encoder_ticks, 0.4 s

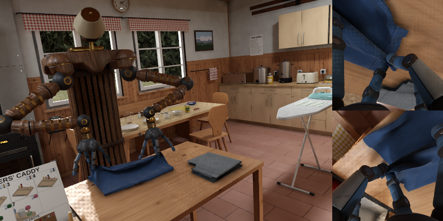R joints 71 68 -129 142 41 -86 68, 374 -216 904, 10 0 -99, 97 22 10, 0, tips 0 -11 182, 116 0 177, -1 8 183, -116 0 177. L joints 58 78 -129 134 39 -72 74, 457 200 886, 22 -2 -98, -94 28 -21, 0, tips 0 9 180, 123 0 175, -2 -9 182, -116 0 177. Torso joints 451. Base. Camera 1796 -564 1481, -82 53 -20, 56 82 -10
2860,2824,585,3668,2509,1075,2820,0,0,-11,182,116,0,177,-1,8,183,-116,0,177,2709,2931,578,3576,2491,1231,2891,0,0,9,180,123,0,175,-2,-9,182,-116,0,177,451,0,0,2048

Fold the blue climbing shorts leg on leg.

2881,2819,518,3666,2456,1108,2810,0,0,28,153,115,0,177,0,-48,138,-115,0,177,2741,2916,527,3587,2411,1266,2879,0,0,-25,154,129,0,170,0,41,137,-116,0,177,451,0,0,2048
